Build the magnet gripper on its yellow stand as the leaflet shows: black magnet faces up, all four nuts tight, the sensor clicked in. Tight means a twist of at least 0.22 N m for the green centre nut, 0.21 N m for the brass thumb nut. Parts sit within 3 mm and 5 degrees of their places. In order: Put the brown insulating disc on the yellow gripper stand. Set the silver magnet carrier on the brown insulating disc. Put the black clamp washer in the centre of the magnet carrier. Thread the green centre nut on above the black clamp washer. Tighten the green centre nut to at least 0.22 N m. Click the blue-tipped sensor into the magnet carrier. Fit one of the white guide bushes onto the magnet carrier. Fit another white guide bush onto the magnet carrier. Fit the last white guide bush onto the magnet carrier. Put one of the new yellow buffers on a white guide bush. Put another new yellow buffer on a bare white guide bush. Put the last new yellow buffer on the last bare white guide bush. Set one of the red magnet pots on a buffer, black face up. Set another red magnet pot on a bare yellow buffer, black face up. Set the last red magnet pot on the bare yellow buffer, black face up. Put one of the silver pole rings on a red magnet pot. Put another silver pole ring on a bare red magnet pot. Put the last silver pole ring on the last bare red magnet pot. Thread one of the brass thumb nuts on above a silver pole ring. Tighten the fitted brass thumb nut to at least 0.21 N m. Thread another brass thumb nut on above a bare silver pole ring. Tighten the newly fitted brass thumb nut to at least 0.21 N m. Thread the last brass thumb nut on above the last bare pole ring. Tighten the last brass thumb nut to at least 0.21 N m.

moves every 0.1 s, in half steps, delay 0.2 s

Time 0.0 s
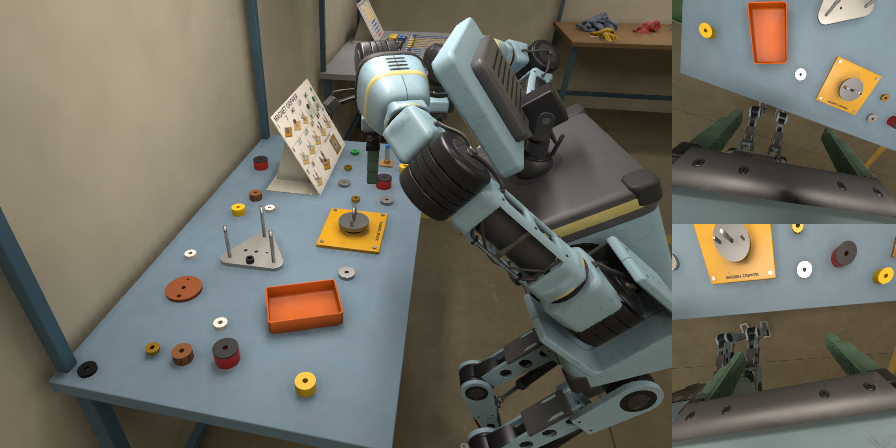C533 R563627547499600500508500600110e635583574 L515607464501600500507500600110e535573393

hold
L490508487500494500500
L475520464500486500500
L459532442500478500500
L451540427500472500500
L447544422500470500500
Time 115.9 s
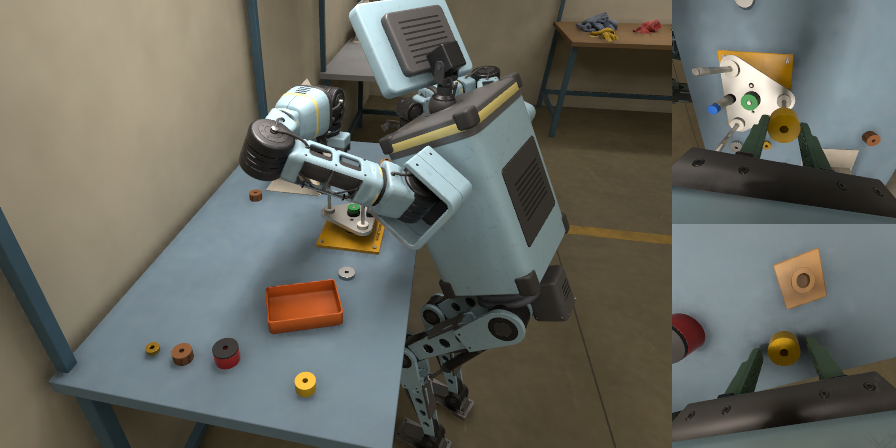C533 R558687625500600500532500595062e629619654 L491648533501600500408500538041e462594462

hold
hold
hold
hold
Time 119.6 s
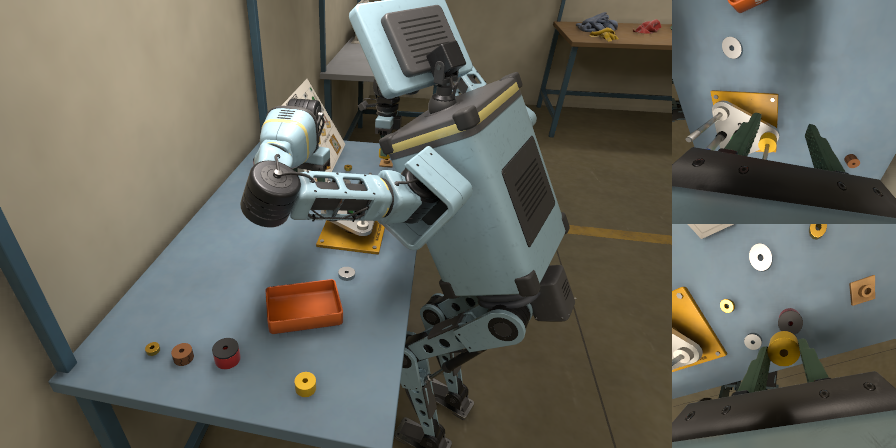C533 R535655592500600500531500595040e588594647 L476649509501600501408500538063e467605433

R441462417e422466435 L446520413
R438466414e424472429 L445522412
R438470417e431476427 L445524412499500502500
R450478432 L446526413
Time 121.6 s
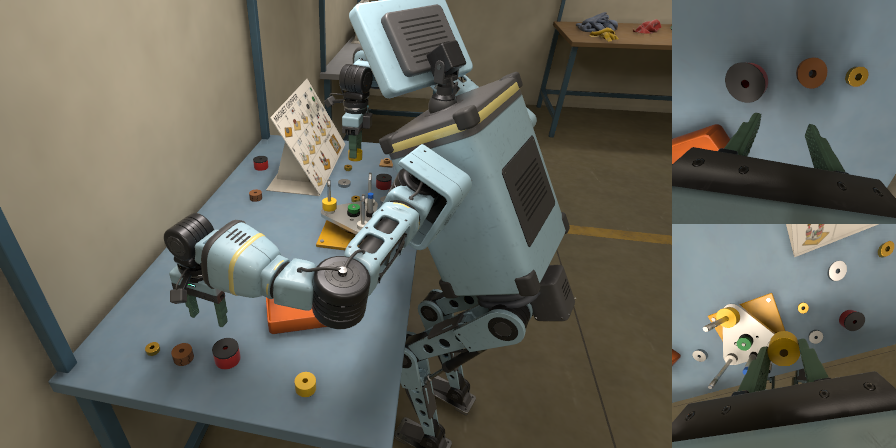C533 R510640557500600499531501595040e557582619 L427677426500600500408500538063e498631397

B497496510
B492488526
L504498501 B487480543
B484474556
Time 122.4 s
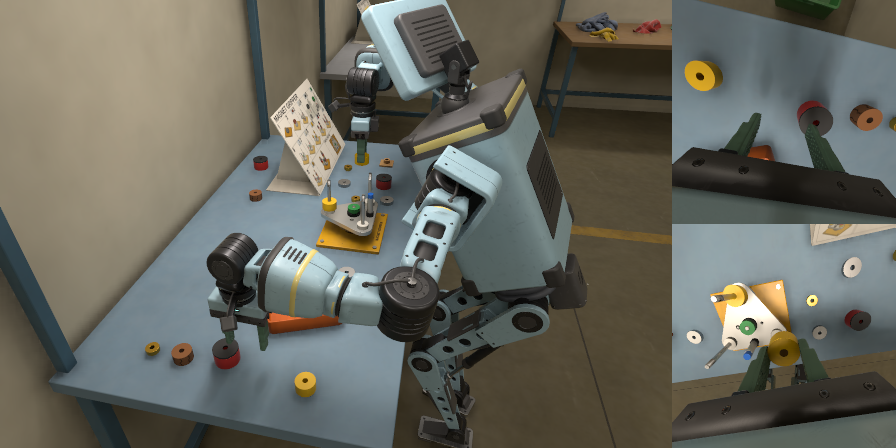C533 R516640548500600499513501599040e549582617 L460677404500600500402500520063e539631388

B493488527
B498496510
hold
hold
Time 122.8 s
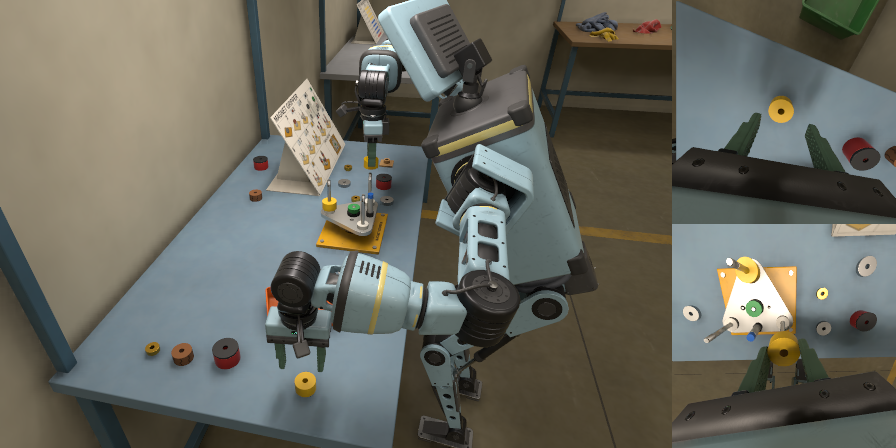C533 R521640543500600499502501600040e547582616 L481676394500600500400500509063e556631386

hold
hold
hold
hold
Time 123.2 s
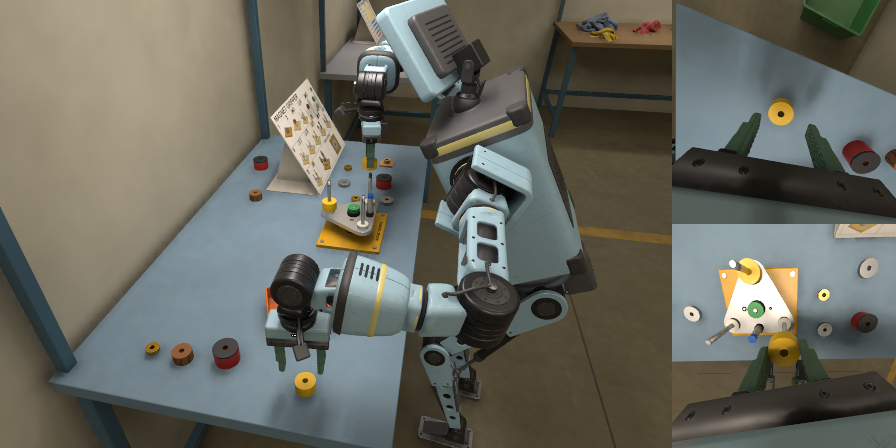C533 R520641543500600499502501600040e546582615 L480677393500600500400500509063e556631386

R499508502 L501512498
R499514502 L503522500
R499512502 L503524500
L500520500
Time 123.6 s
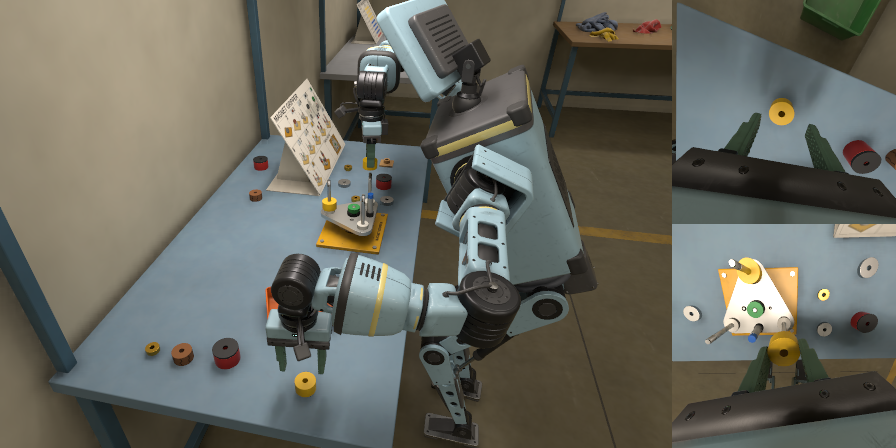C533 R520641543500600499501501600040e546583616 L480678393500600500400500509063e556631386

R500500500 L500512500
L500504500
hold
hold
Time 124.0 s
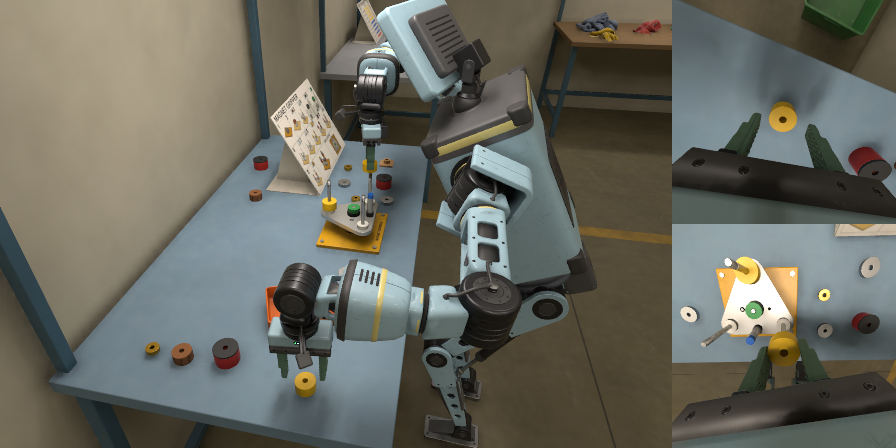C533 R520643543500600499501501600040e546584616 L480682393500600500400500509063e557631386

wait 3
R501508498502500501500 L501514498
R504516498 L503528500
R504518498 L501530498
R501514498 L500524500
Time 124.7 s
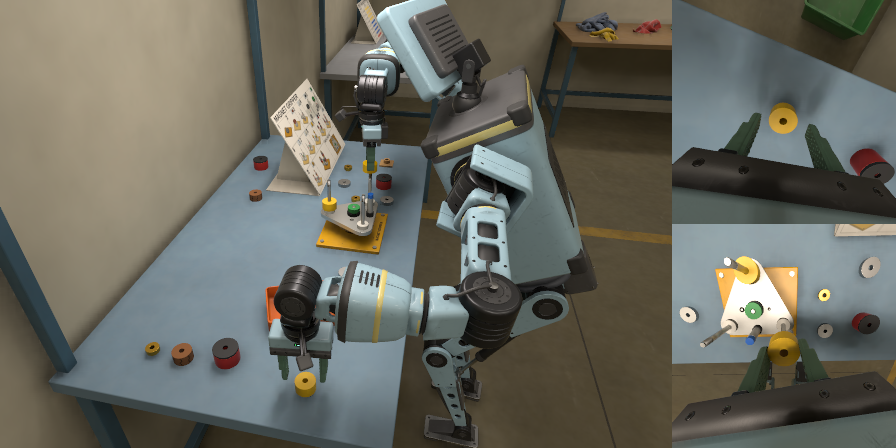C533 R520644543500600500502500600040e546584616 L481684393500600500400500509063e557631386

R500510500 L500514500
R500504500
hold
L500500500500500500468
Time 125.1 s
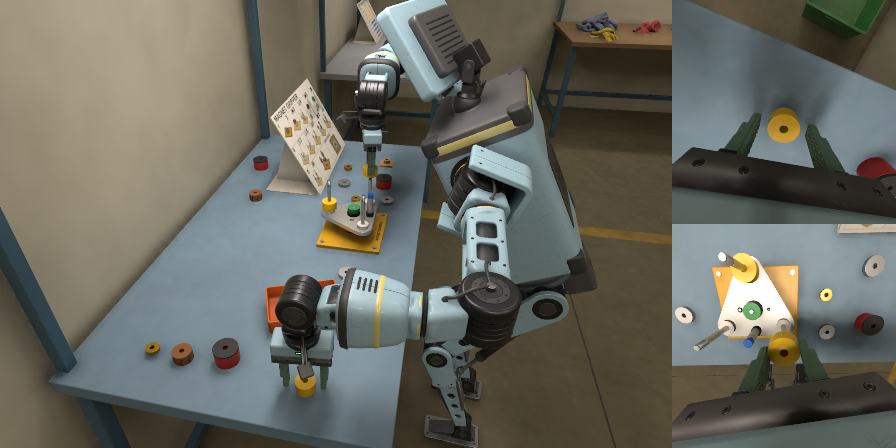C533 R521646543500600500501500600040e545585615 L481688393500600500400500509063e557631386

hold
hold
hold
hold
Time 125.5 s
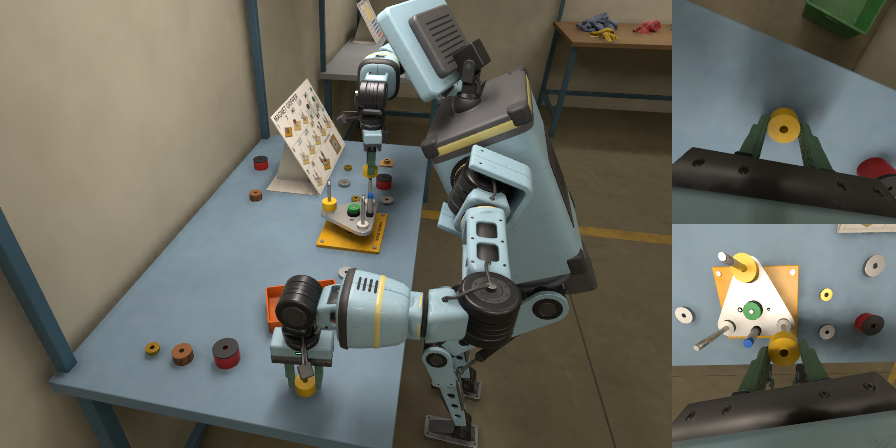C533 R521646543500600500502500600040e545585615 L481688393500600500400500509041e557631386

hold
R500534500
R500568500
R500582500e483530499
R500574500499500502500e485526496
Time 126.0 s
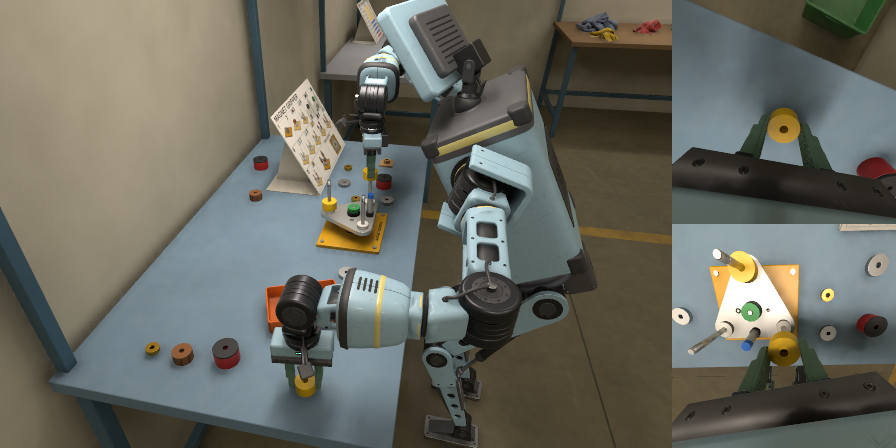C533 R521654543500600500502500600040e543588615 L481688393500600500400500509041e557631386

R501556498e488522498
R501534498
R500520500
R500514500
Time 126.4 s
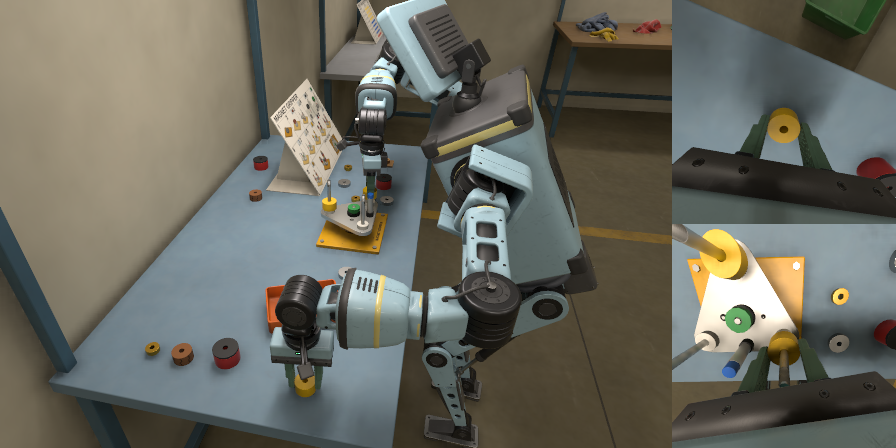C533 R520666543499600500502500600040e541592615 L481688393500600500400500509041e557631386

R500508500
hold
hold
R502500501500500500513
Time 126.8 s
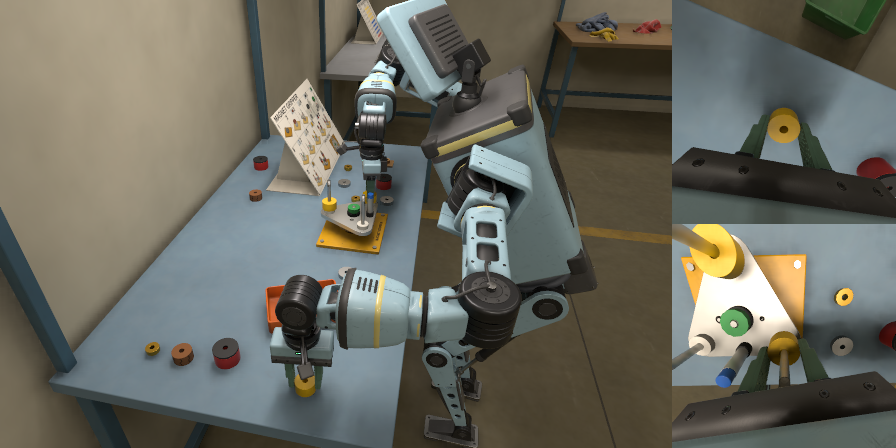C533 R520668542499600500502500600040e540594615 L481688393500600500400500509041e557631386

hold
hold
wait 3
R500470500 L502472504
R498436499 L504442514
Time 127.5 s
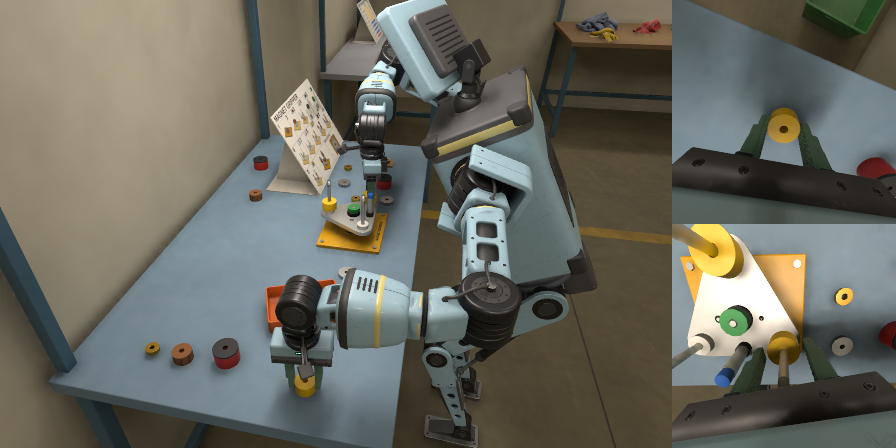C533 R521668543499600500502500600053e540594615 L481688393500600500400500509041e557631386

R498410499e522458502 L513430541e500504500
R501404506e526454506 L520436567e498506499
R511422534 L523444583e494500501
R519450566501500498521 L527450591501500498500e492496501
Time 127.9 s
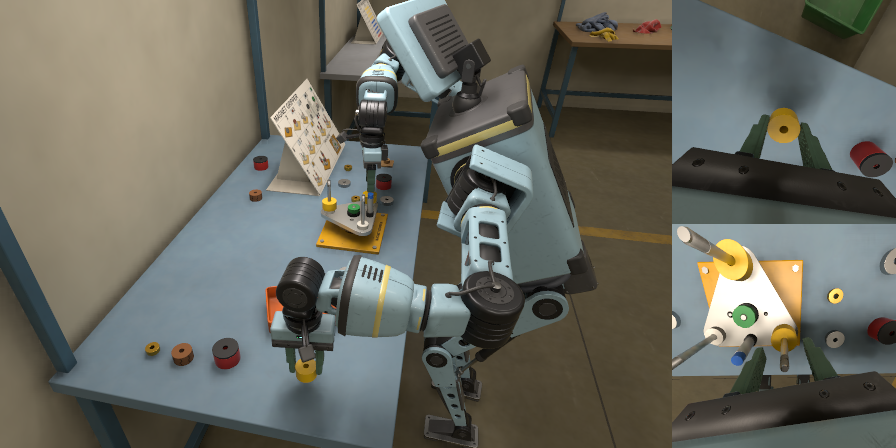C533 R520656542499600500502500600053e543589615 L482678397500600500400500509041e558631386

R527480591 L528454597e482494503
R531500599 L528456597
R531514602 L528458597
R531524602 L528460597
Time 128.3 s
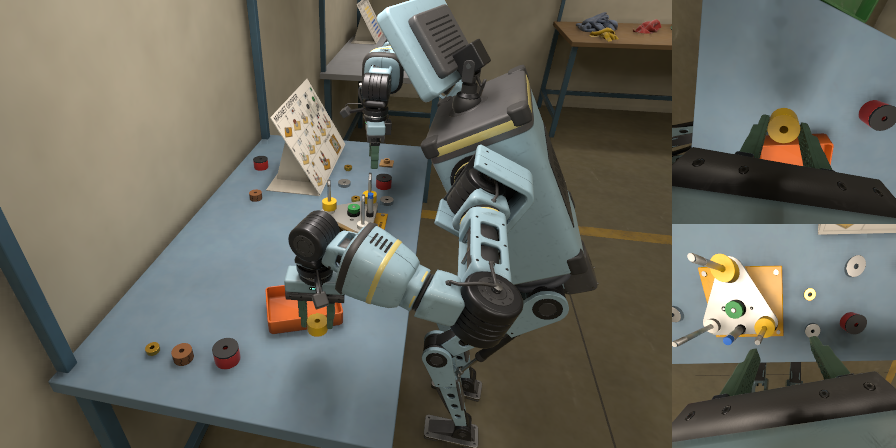C533 R524644555499600500501500600074e551584627 L487667416500600500400500509041e556631386

R531534599e564532580 L529462598
R529544592e565534572 L529464598
R528554587e564542567 L528466599
R526566580 L528466599
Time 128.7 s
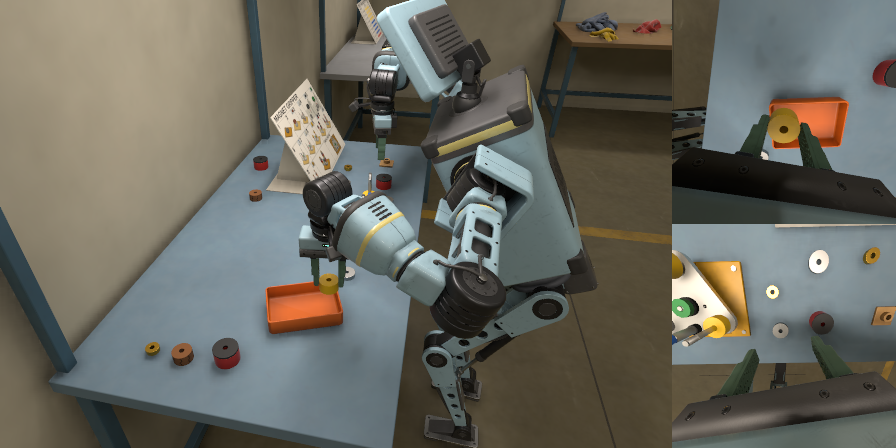C533 R531649577499600500502500600074e565591646 L493658437500600500400500509041e548626388

R518580563 L528468599
R513588544 L530470601
R507580523 L528474599e433448549
R502562510 L528474599
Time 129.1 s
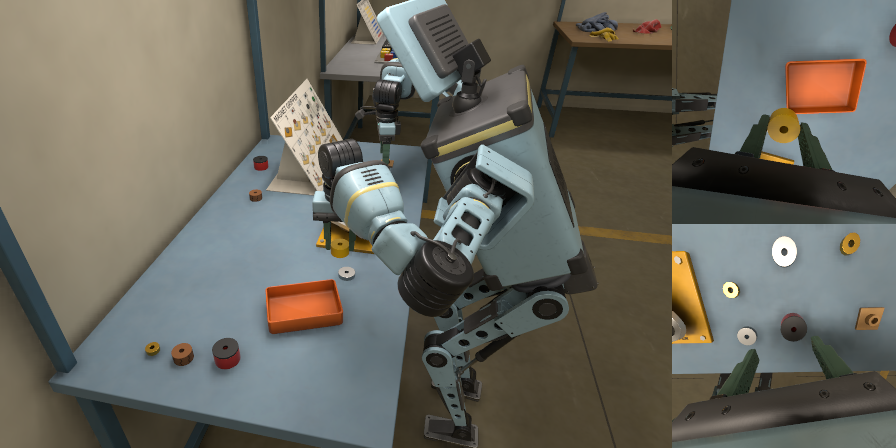C533 R536664594499600500502500600074e577601659 L499650458500600500400500509041e534619394

R502534504 L530474601
L530476601
L530478601e442444582
L528480602e448444587
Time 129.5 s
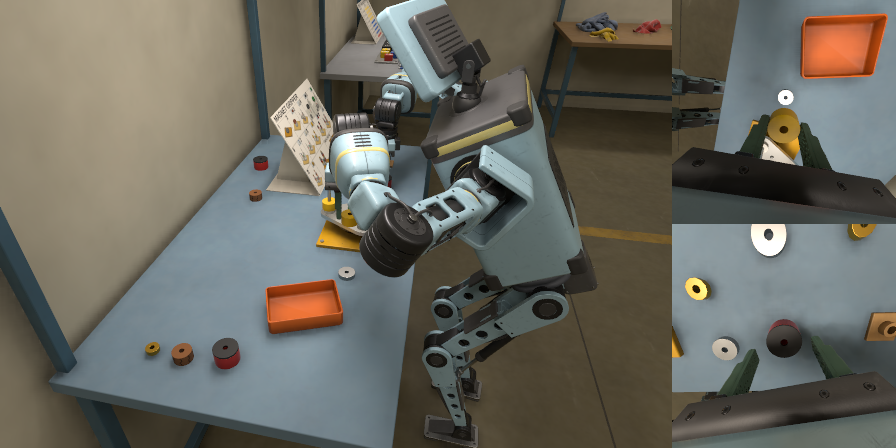C533 R537677598499600501502499600074e577609662 L505645480500600499400500509041e519607407

L528482602501500498500e455448595
Re498494499 L526488595e463458591
L520506567
L511524537
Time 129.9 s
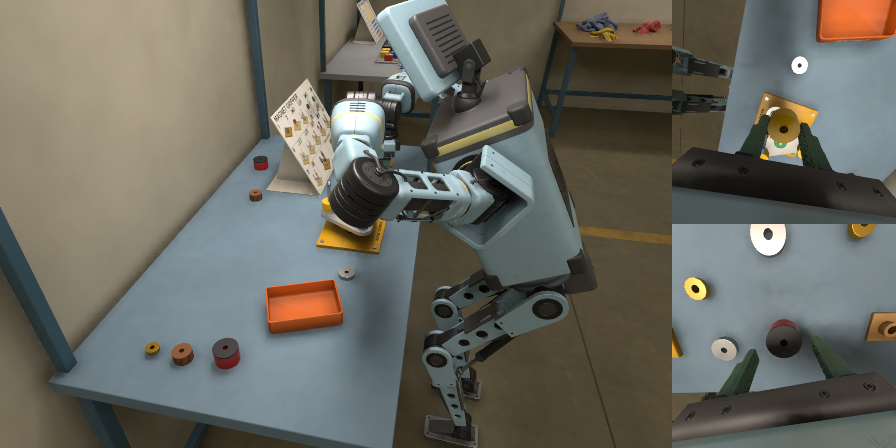C533 R537677598499600501502499600074e577608661 L512640505501600499400501509041e505593431

L504522514
hold
hold
R500500500
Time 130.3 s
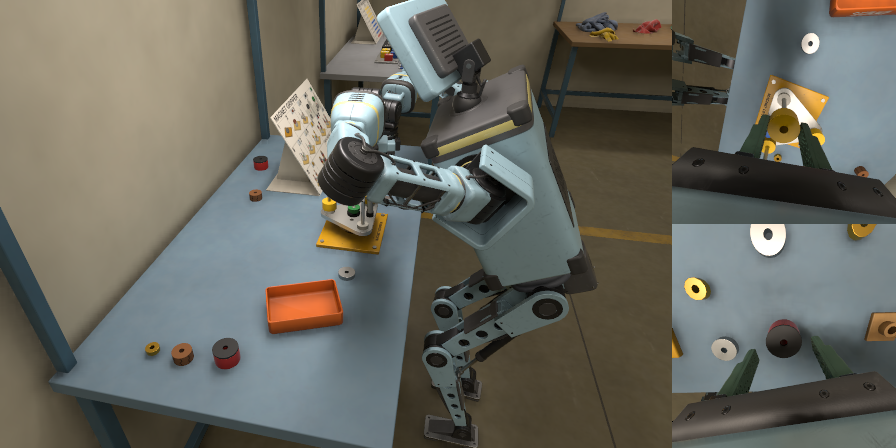C533 R537677598499600501502499600074e577608661 L514643512501600500400501509041e503593436

hold
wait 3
R498522499 L498508499
R497542500498500499500 L497516500
R497546500 L497516500
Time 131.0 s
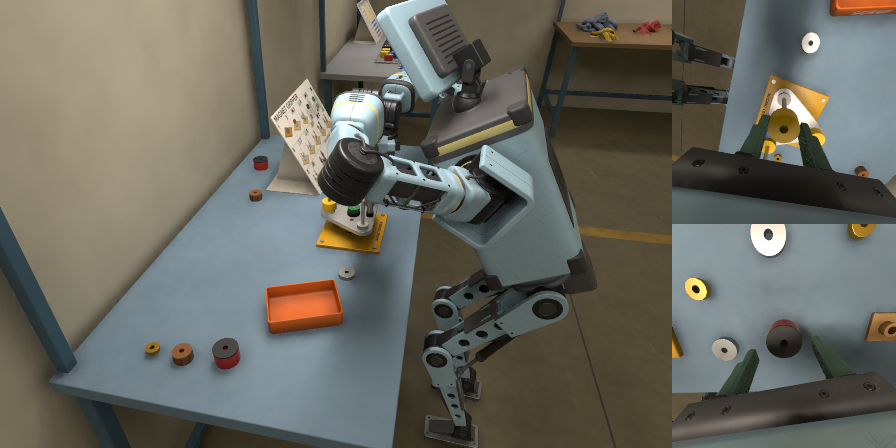C533 R537678598499600501502499600074e577609661 L514643512501600500400501509041e503594436

R499540502500500500468 L500512500
R500524500 L501512498
R501508498 L500512500
hold
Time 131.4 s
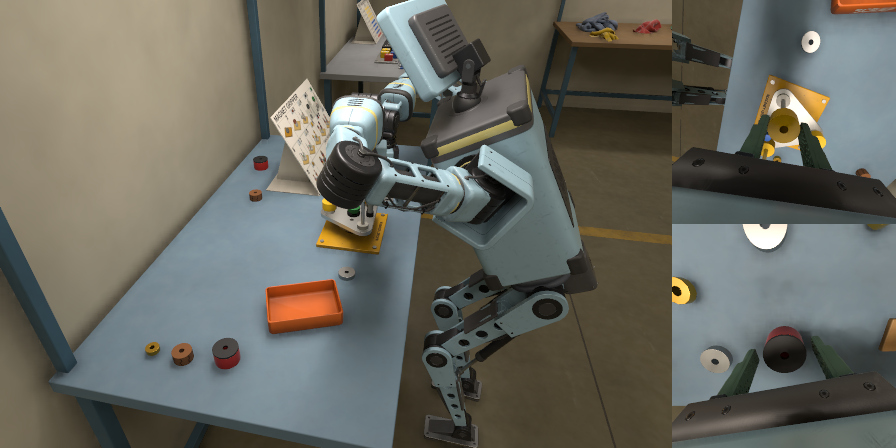C533 R536687598500600500502500600062e575613661 L514646512501600500400501509041e502595436

hold
hold
R500500500
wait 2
L500534500
L500568500e490524500
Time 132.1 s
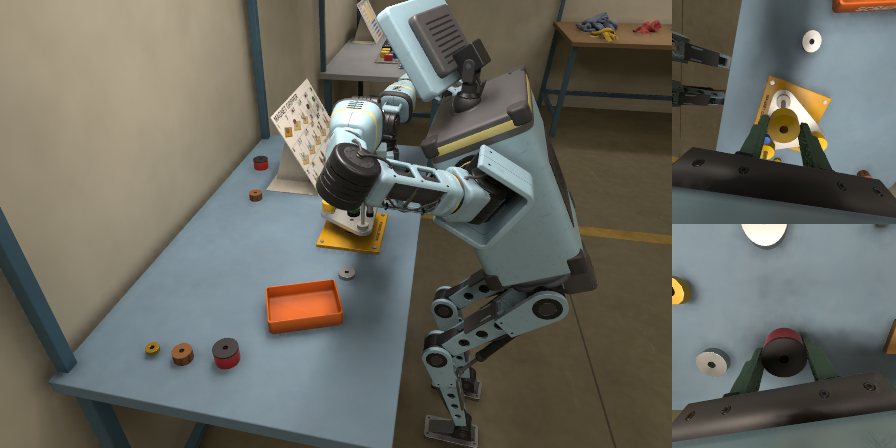C533 R536687598500600500502500600053e575613661 L514648512501600500400501509041e502596436

L500580500
L500574500
L500556500
L500534500
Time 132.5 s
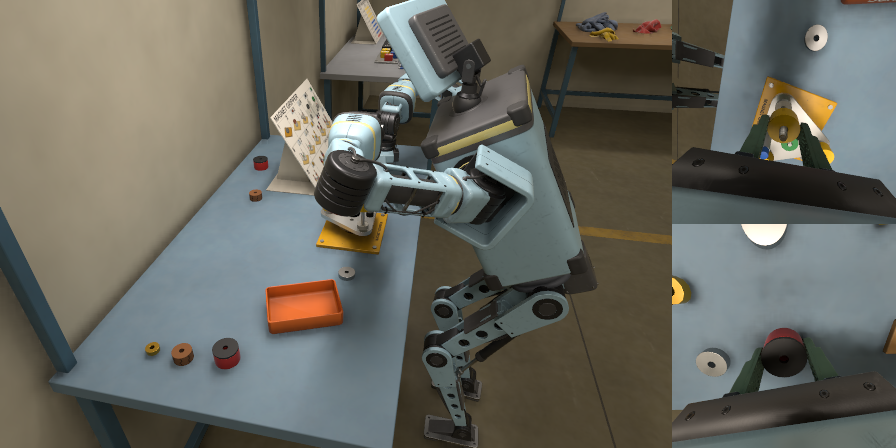C533 R536687598500600500502500600053e575613661 L514661512501600500400501509041e499602437

L500522500
L500516500
L500508500
hold
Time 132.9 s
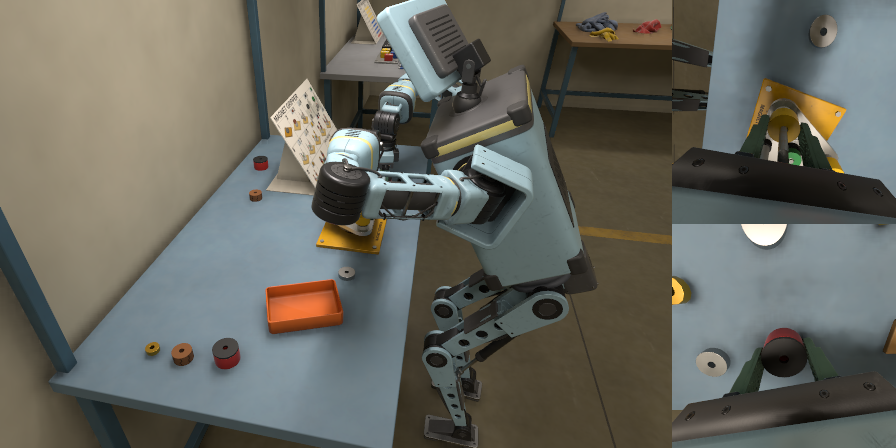C533 R536687598500600500502500600053e575613661 L514668512501600500400501509041e498605437

hold
L500500500500500500512
hold
hold
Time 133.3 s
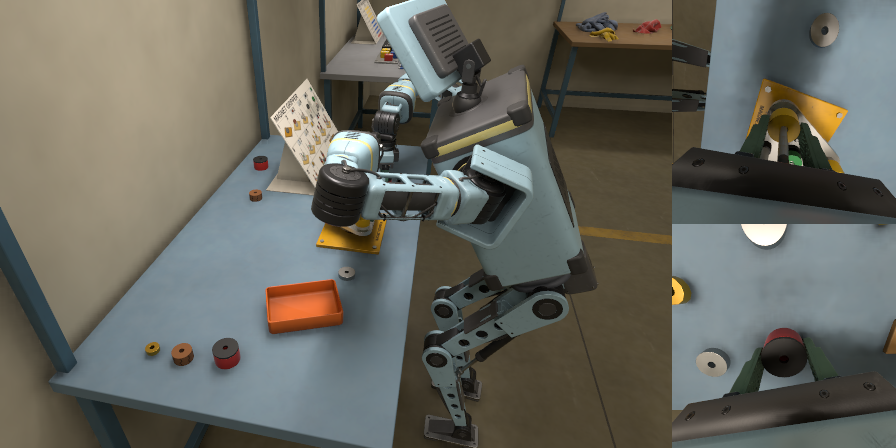C533 R536687598500600500502500600053e575613661 L514669512501600500400501509041e498606437

hold
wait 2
R498474493 L500472500
R495446483e495464491 L500440500
R489426463 L501414498e518454494
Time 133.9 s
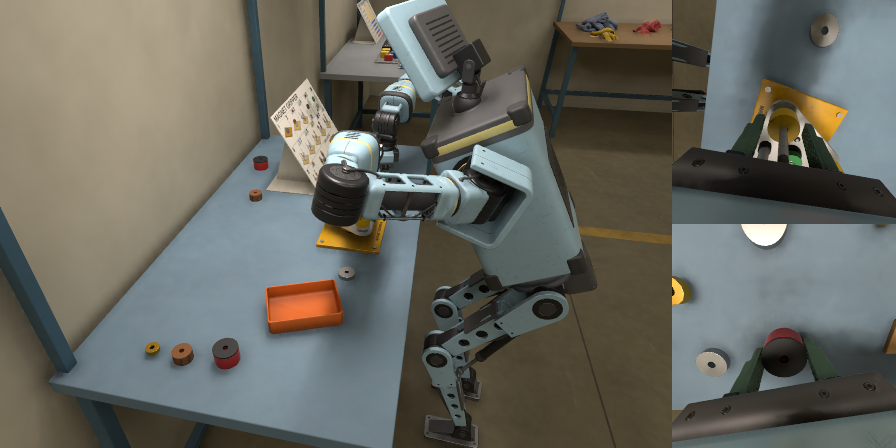C533 R536687598500600500502500600053e575613661 L514669512501600500400501509053e498606437

R483418445 L498406493e520456488
R480416435 L480424477e524472470
R480422433 L461456453500500500521
R478426428 L443486434
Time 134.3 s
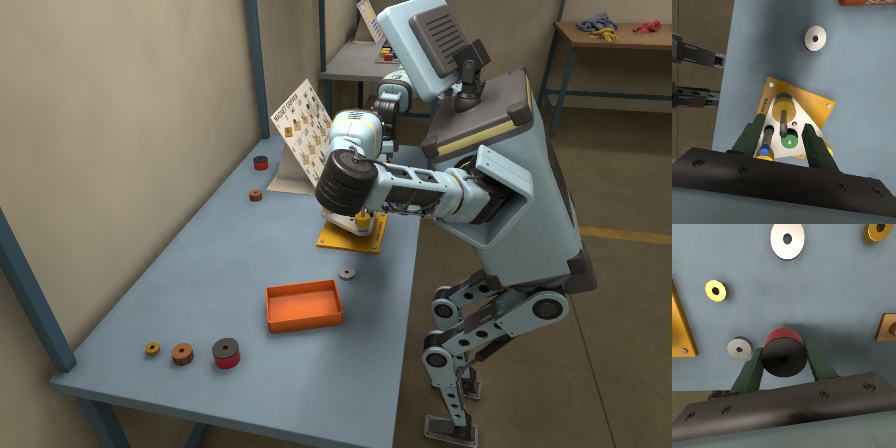C533 R534671588500600500502500600053e568602654 L513651511500600500400500509053e503597433

R476428424 L436508423
R474434423 L434522422
R476438422e458458431 L434526422
R475444419499502502500e463458427 L436530423
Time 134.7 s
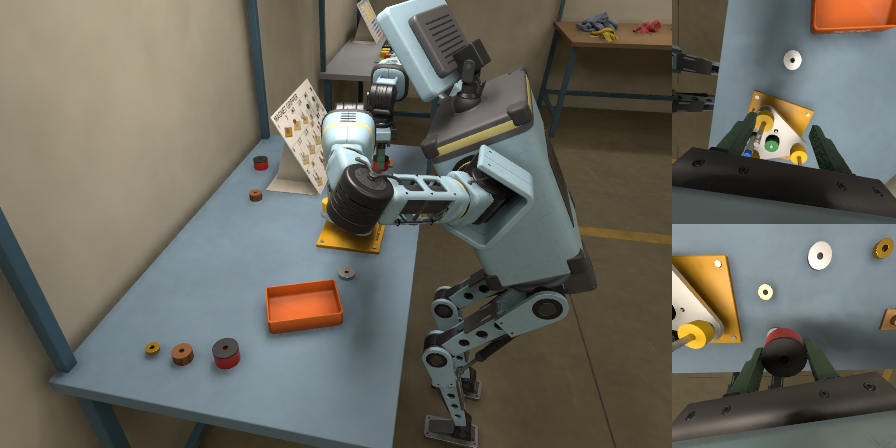C533 R530657575500600500502500600053e560594645 L503648499501600501400501509074e508602422

R473446415e464464423 L436532423
R473452412e464472420 L436536426
R475460416e468476421 L438540427
R482490439 L438546427
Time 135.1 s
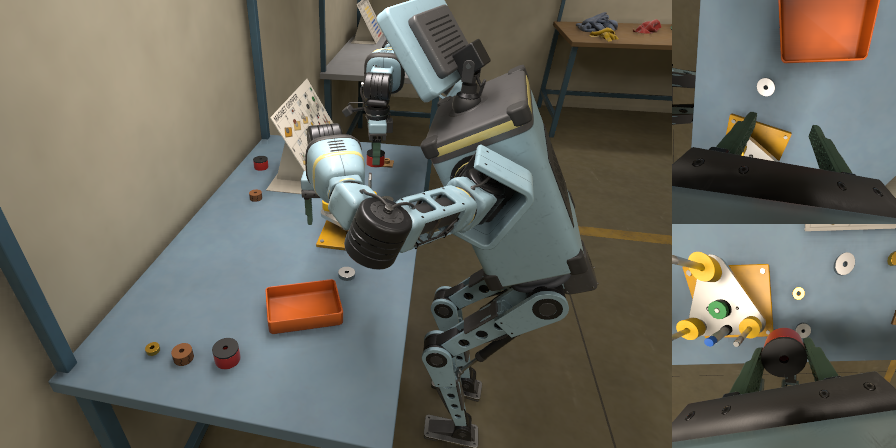C533 R524643554500600500502500600053e550585624 L487655479501600501400501509074e517612408

R489514466 L439550428
R494516488 L441552433
L443552437
L454544448e511510493
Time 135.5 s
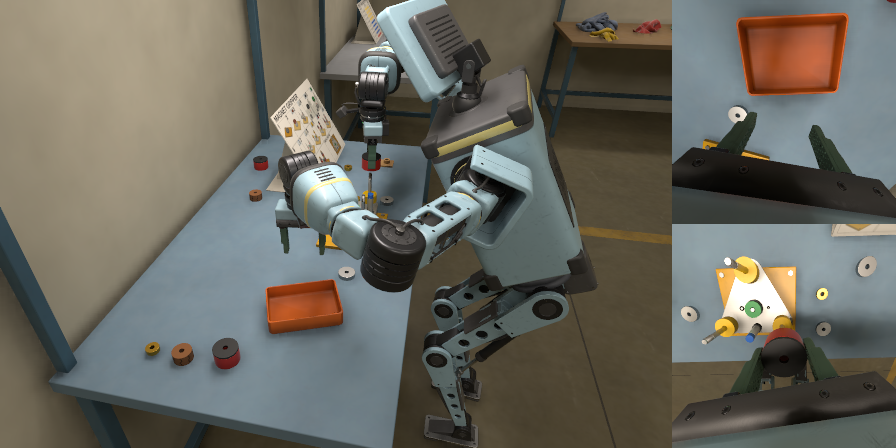C533 R521642543500600500502500600053e545584616 L474666463501600500400501509074e521618403

L469532462e507502495
L483516479
R502498501
L500500500
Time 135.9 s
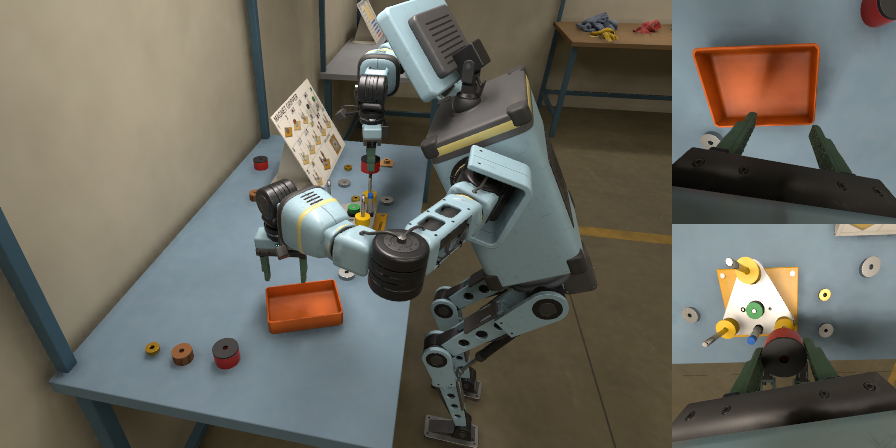C533 R520643543500600499502501600053e545584616 L465674453501600500400501509074e523620402

hold
R500500500
R500508500
R503514500
R503516500
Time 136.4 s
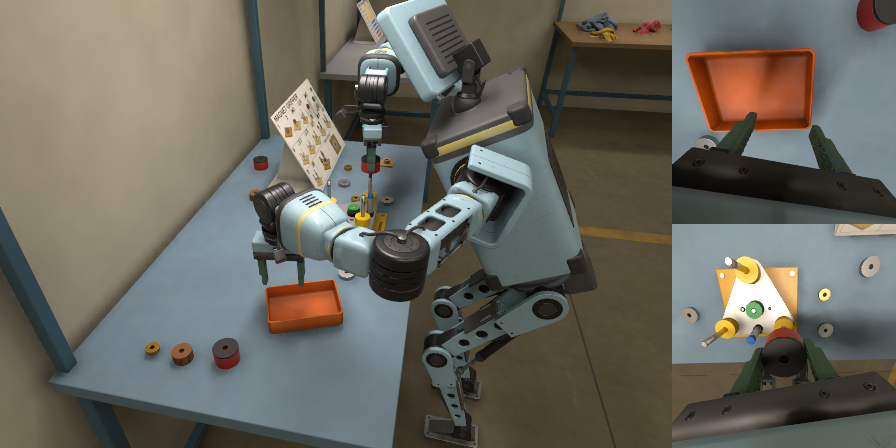C533 R520643543500600499502501600053e545584616 L465675453500600500400500509074e523620402

R500514500
hold
hold
hold
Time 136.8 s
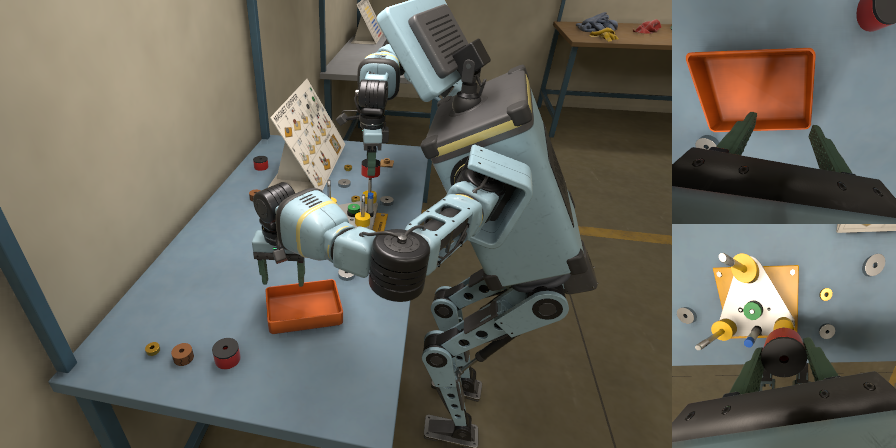C533 R521646543499600499502501600053e544586616 L465674453500600500400500509074e523620402

R500532500
R500564500e486526499
R503568500e486526499
R503550500e488522498
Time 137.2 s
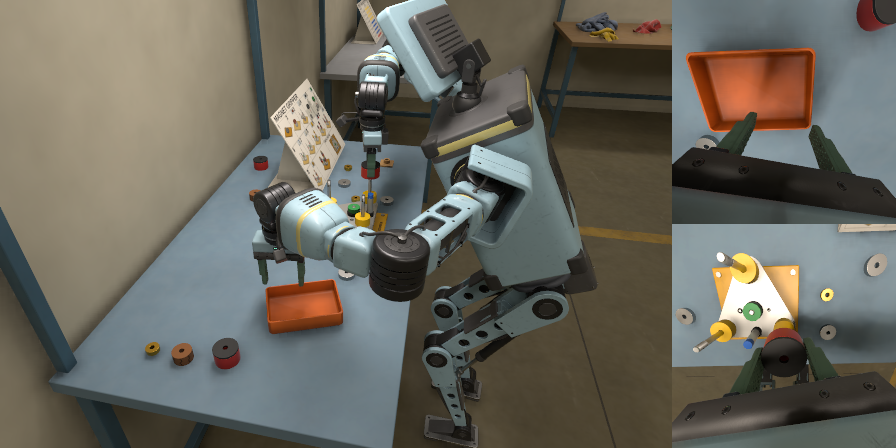C533 R521652543500600500502500600053e543589616 L465674453500600500400500509074e523620402

R502532501e493514499 L500500500
R503518500e496508499
R503506500e498502499
hold
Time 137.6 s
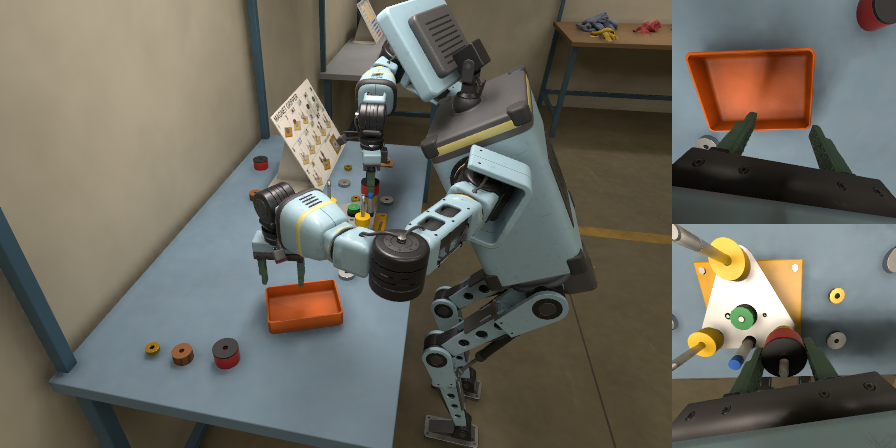C533 R520662543499600499502501600053e541593616 L465675453500600500400500509074e523619402

hold
R500498500
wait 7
R500500500500500500512
hold
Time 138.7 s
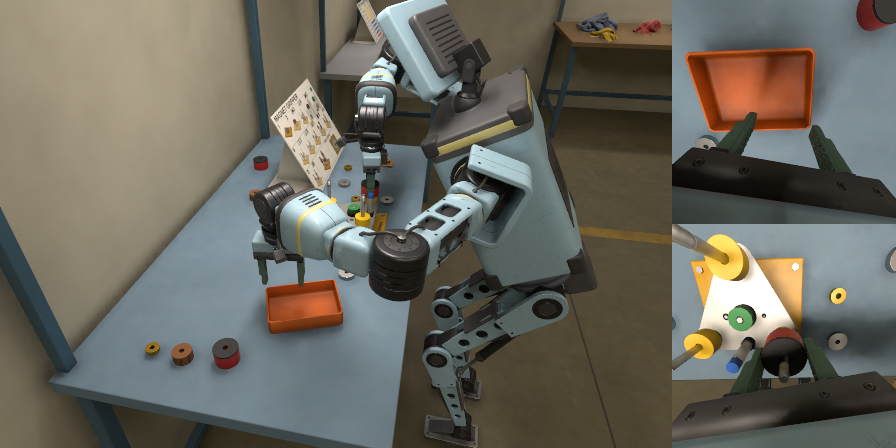C533 R520663543500600500502500600053e541593616 L465675453500600500400500509074e523619402

hold
hold
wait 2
R500470500
R502438501
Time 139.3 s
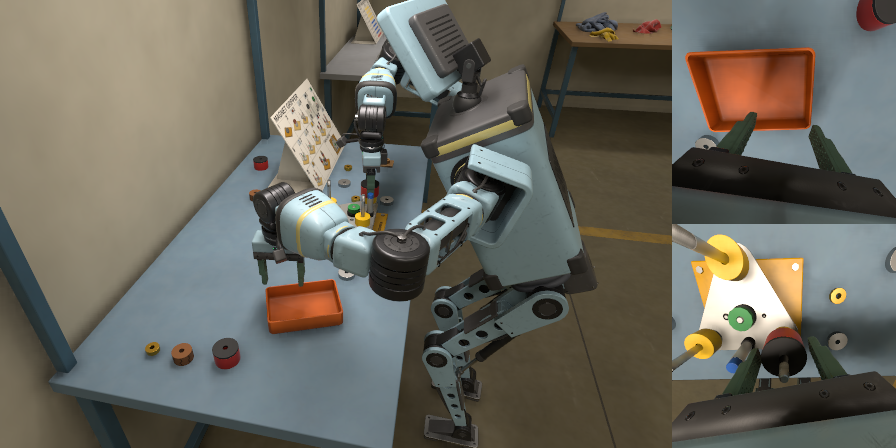C533 R520663543500600500502500600065e541593616 L465675453500600500400500509074e523619402

R499416507
R497412520500500500509e527462514
R493424551
R489442581
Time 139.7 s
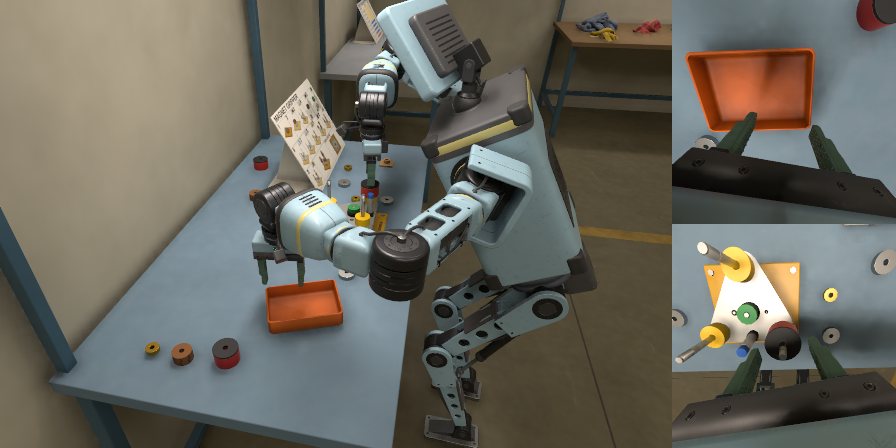C533 R520651543499600499502501600065e543588617 L465675453500600500400500509074e523619402

R488456598
R487462600501500498500
R487464600e547502560
R487468600e547504556
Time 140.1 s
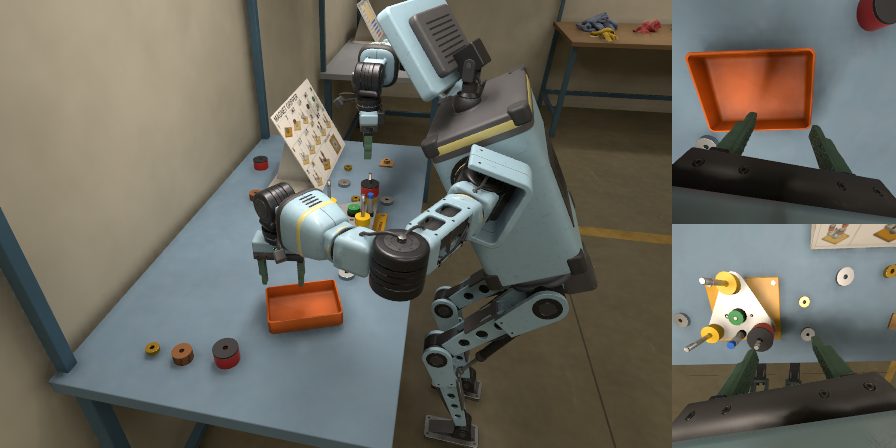C533 R518636561499600499502501600074e554586632 L465675453500600500400500509074e523619402

R486472601e546508552
R486474604
R487476602
R487480602
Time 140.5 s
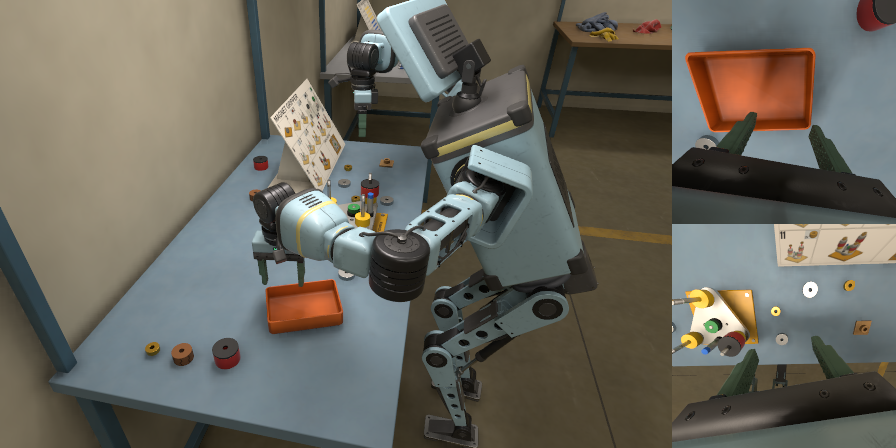C533 R515630581500600499502501600074e562587641 L465675453500600500400500509074e523620402

R486484604e537514534
R485490606e535512530
R485492606e530514527
R487496602e524516522
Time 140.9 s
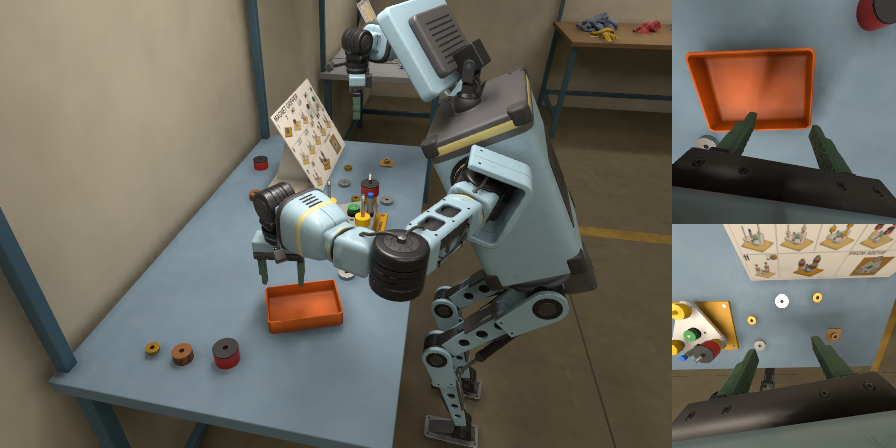C533 R512625606500600499502501600074e572591652 L465674453500600500400500509074e523619402

R489498584e517514517
R492500561e510510510
R495500532503498500500e505504504
hold
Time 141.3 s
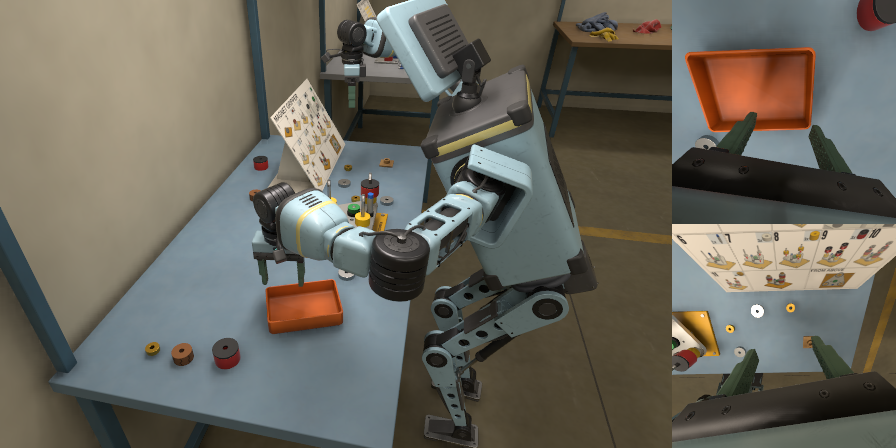C533 R510625625500600499502501600074e576594656 L465675453500600500400500509074e523619402

R500498500
R500500500
hold
B499499501
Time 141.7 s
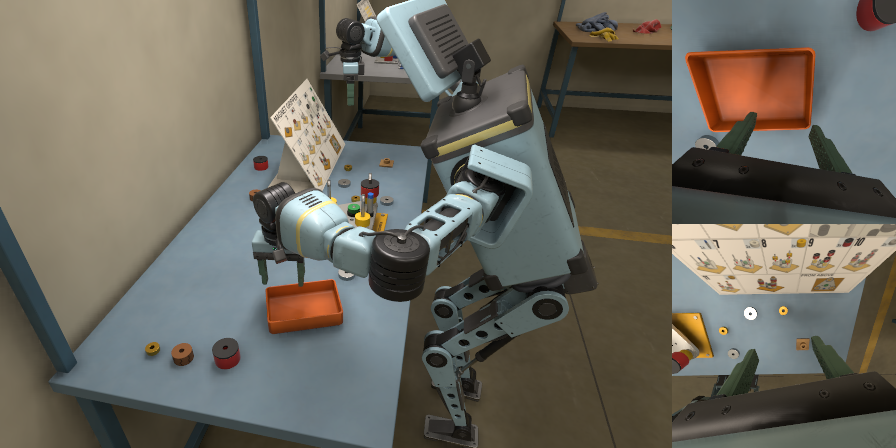C533 R509624629500600500501500600074e576594656 L465675453500600500400500509074e523620402

B499498502
B498496504
B497494505
B496492507
B495490509
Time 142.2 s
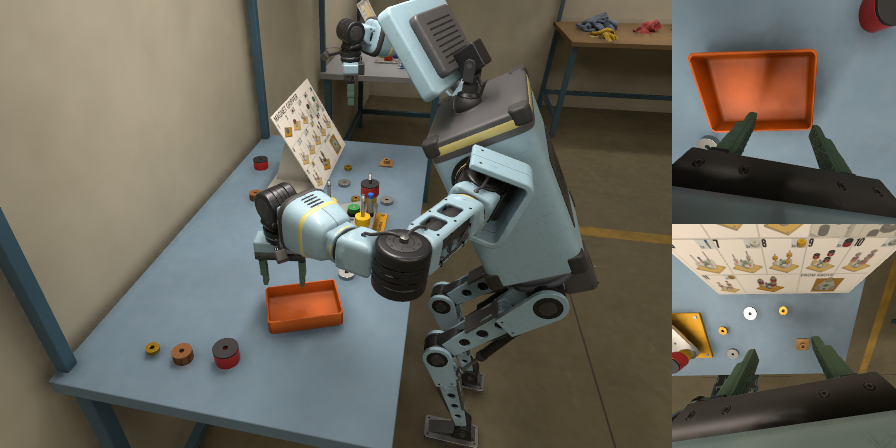C533 R509625629500600500501500600074e576594657 L466675452500600500400500508074e524620402

B494488510
B493487512
B492485513
B492483515
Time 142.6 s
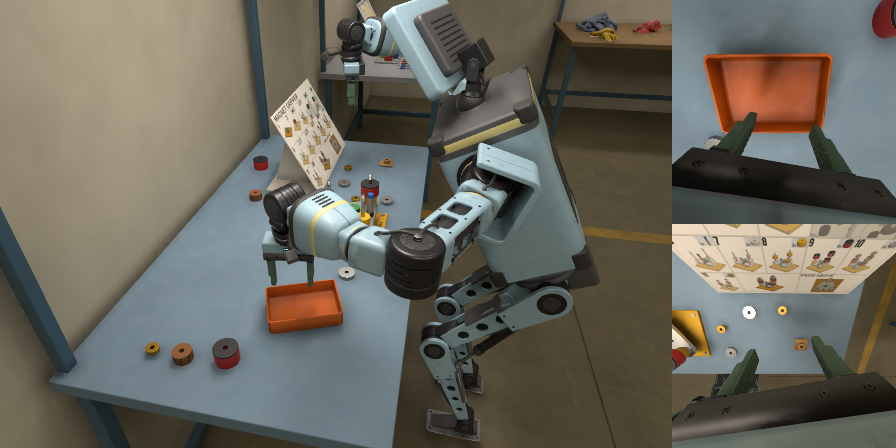C533 R510625630500600500498500600074e576594660 L472675452500600500400500505074e533620403

B491482516
B490480518
B489479519
B489477520
